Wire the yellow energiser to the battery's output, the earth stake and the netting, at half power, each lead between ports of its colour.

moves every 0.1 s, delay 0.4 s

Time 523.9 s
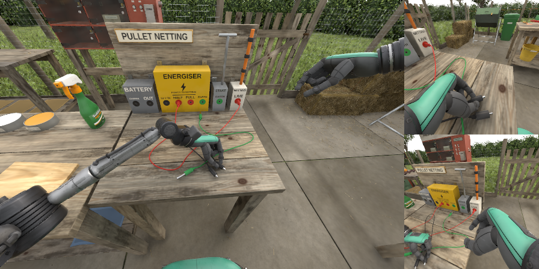C544 R574544342436577493489500599011t515528624i515566626m507543574r490540566l479539560e624534242 L515603319539583459428500431002t518466624i516443625m506456566r491460559l479460553e413577272 E495532

L483480510500483500500r500498500l500499500
L480482512500481500500m500499500
L478485513500480499500
L477488514500480499500
L476490514499481500500
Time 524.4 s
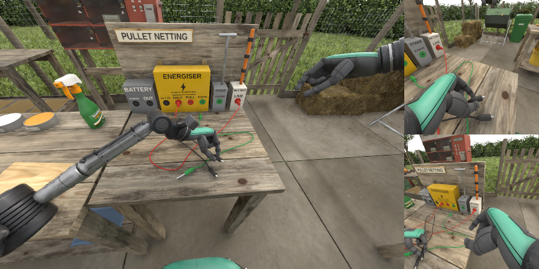C544 R574544342436577493489500599011t515528624i515566626m507543574r490540566l479539560e624534242 L511593322544583466439500421003t517467625i516442626m507456563r490459556l478459551e409574271 E495532

L475492514499481500500
L475494514500481500500
L475495513500481499500
L475495513500481499500
L474497514500481500500e492497494
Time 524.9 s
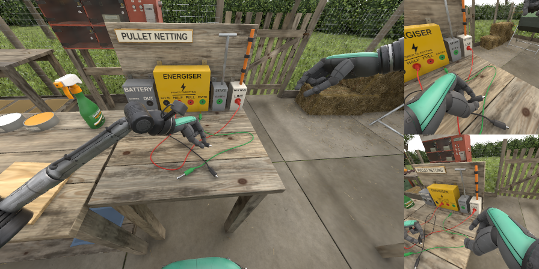C544 R574544342436577493489500599011t515528624i515566626m507543574r490540566l479539560e624534242 L498586331555582485474500403003t517467625i516442626m507455563r490457557l478458551e400572266 E495532

L475497514500481500500e493497495
L474498513500481500500
L475499513500481500500
L475499514500481500500
L475499514500481500500t501491498i501509497
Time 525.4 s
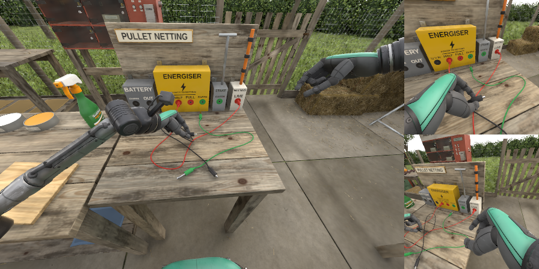C544 R574544342436577493489500599011t515528624i515566626m507543574r490540566l479539560e624534242 L485584340558582505510500400003t517466625i516442626m507455563r490457557l478458551e395571262 E495532

L475500513500480500500t502492498
L475501513500480500500
L475501514501481500500t501491497
L476501515501481500500t500492497i501508497
L476501515500481500500
